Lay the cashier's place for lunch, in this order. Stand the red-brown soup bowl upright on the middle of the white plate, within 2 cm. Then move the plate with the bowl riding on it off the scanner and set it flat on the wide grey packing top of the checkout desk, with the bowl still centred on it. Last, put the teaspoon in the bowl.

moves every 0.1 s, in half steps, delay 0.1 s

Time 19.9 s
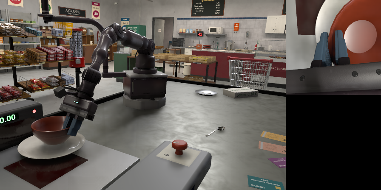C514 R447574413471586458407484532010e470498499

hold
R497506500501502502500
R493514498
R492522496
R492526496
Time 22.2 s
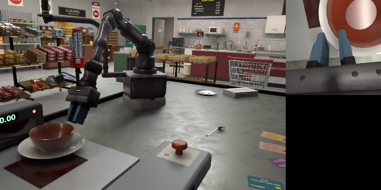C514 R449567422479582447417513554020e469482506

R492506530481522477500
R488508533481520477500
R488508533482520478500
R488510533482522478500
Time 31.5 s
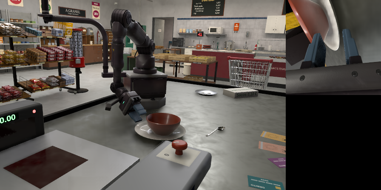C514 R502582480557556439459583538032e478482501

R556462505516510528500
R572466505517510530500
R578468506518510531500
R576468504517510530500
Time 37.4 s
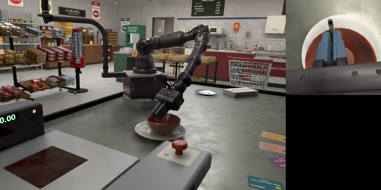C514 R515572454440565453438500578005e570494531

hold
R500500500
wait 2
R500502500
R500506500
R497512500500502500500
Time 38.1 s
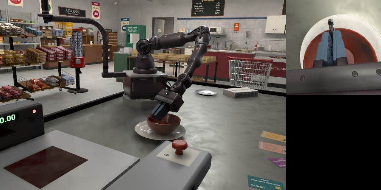C514 R515573455440564452438500578005e571497531

R494516499
R496514501
R500508500500500500520
R500504500
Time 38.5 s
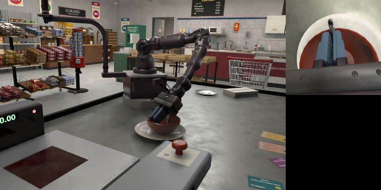C514 R514576455440564453438500579005e571499530

hold
hold
R500498500
R505488503
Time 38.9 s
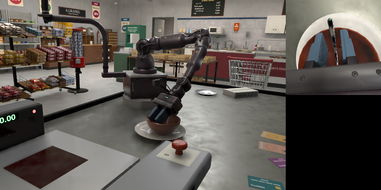C514 R514577455440564453438500579025e571499530

R509472508
R520448515
R527428519500500500535
R531418521e504442554
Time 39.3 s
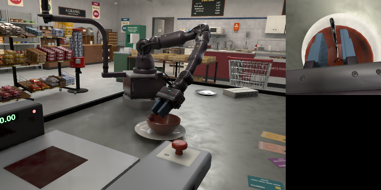C514 R517568457440564453438500579025e571494534

R529420523
R523440518
R513464510
R504484505
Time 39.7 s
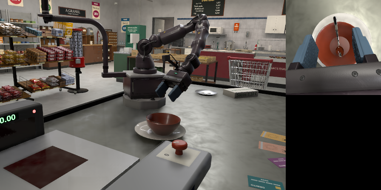C514 R523553461440564453438500579060e571482544

hold
R500500500
hold
hold
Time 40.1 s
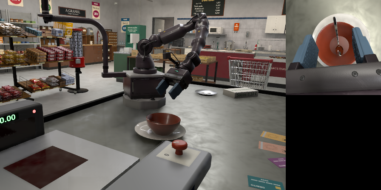C514 R523552462440564453438500579060e571481546

hold
hold
hold
hold
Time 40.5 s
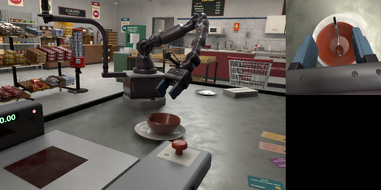C514 R523552462440564453438500579060e571481546

hold
hold
hold
hold
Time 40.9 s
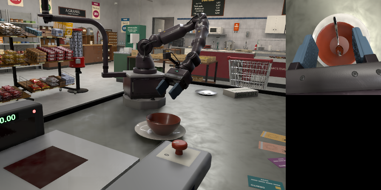C514 R523552462440564453438500579060e571481546

done
